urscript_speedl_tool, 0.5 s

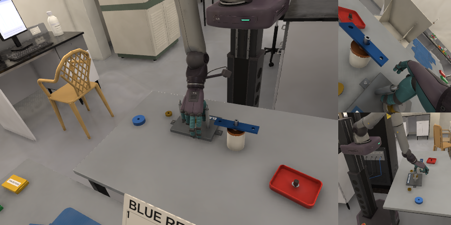R 29 526 601, -1 100 0, -30 0 -95, 79, tips 25 0 124, 24 94 125, 6 94 125, -10 40 66, -22 39 60. Base. Camera 578, -9 60 80, 99 15 0

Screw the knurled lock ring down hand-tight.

speedl(in_tool([-0.048, -0.072, -0.001, -0.01, 0.01, -0.69]), a=5)
rq_move(45)
set_thumb([-0.025, -0.009, 0.001])
set_index([0.000, 0.000, 0.000])
set_middle([0.000, 0.000, 0.000])
set_ring([0.000, 0.000, 0.000])
set_little([0.000, 0.000, 0.000])
set_base([0.001, 0.000, -0.002])
